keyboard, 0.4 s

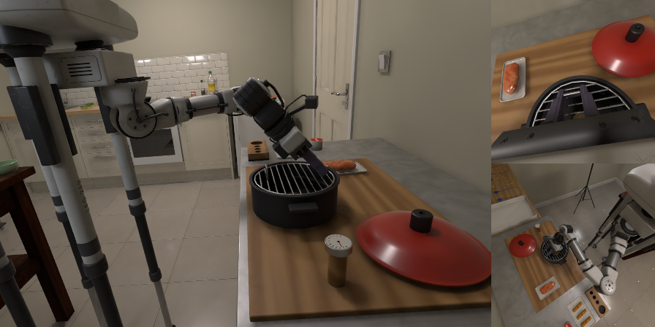R 154 235 582, 65 76 1, 1 1 -100, 28. Camera 345, -3 34 94, 100 7 0

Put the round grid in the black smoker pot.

> f29 x10
